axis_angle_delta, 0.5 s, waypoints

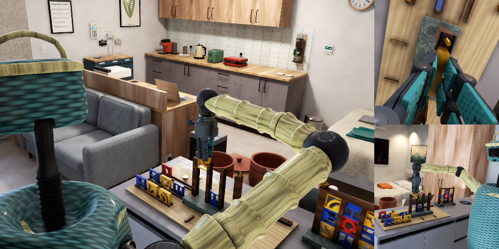R 732 -239 248, 0 0 -100, 83 -56 0, 11. Base. Camera -429 -320 821, 93 12 -36, 15 -99 4

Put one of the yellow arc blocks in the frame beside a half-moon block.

position: 0.0 0.0 -1.2; rotation: 0.53 0.70 0.48 0.1; gripper: 0.0
base: 0.0 0.0 0.0
